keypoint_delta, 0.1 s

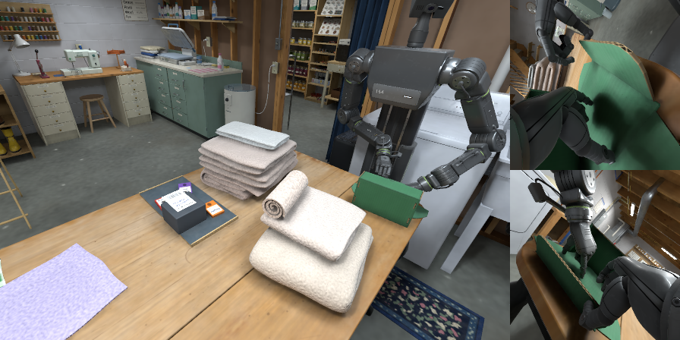R 611 607 959, -14 90 -41, -28 -44 -85, 22, tips 15 15 91, 14 62 91, 5 37 62, -8 34 55, -18 33 50. L 628 644 834, -31 90 -31, 73 2 -68, 57, tips 9 6 103, 13 -89 104, 5 -37 62, -8 -34 56, -18 -33 50. Base. Camera 654, 2 51 86, 100 -3 0

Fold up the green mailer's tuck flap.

R477488466509505517515515521t498504499i500500501m500500500l500500500 L501509499491500510515502490t507501500i507513504m500500501r500500500l500500500 B500500500
